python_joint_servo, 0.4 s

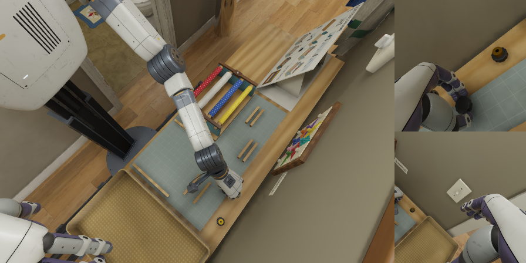R joints 102 63 -67 129 -98 97 -117, 445 -230 520, 0 0 -100, 100 0 0, 96, tips 15 -12 123, 21 106 124, 4 106 125, -13 107 122, -28 104 102. L joints 43 0 -57 49 14 -47 36, 650 -27 29, 0 0 -100, -97 25 0, 23, tips 15 -27 124, 24 -65 125, 6 -65 125, -10 -40 64, -21 -39 58. Torso joints 905. Base. Camera 593 -128 802, -18 32 -93, 90 44 -2
right.servo_j([1.776, 1.104, -1.168, 2.256, -1.718, 1.696, -2.039])
right.gripper.move(0.096)
right.move_thumb(0.015, -0.012, 0.123)
right.move_index(0.021, 0.106, 0.124)
right.move_middle(0.004, 0.106, 0.125)
right.move_ring(-0.013, 0.107, 0.122)
right.move_little(-0.028, 0.104, 0.102)
left.servo_j([0.753, -0.006, -1.002, 0.851, 0.251, -0.813, 0.635])
left.gripper.move(0.023)
left.move_thumb(0.015, -0.027, 0.124)
left.move_index(0.024, -0.065, 0.125)
left.move_middle(0.006, -0.065, 0.125)
left.move_ring(-0.010, -0.040, 0.064)
left.move_little(-0.021, -0.039, 0.058)
torso.move(0.905)
base.move(0.000, 0.000, 0.000)

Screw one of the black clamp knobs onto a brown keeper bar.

right.servo_j([1.777, 1.104, -1.167, 2.256, -1.717, 1.696, -2.038])
left.servo_j([0.871, 0.044, -1.301, 0.847, 0.415, -0.767, 0.816])
left.gripper.move(0.008)
left.move_thumb(0.016, -0.034, 0.123)
left.move_index(0.024, -0.061, 0.124)
left.move_middle(0.006, -0.061, 0.124)
left.move_ring(-0.010, -0.040, 0.060)
left.move_little(-0.020, -0.039, 0.054)
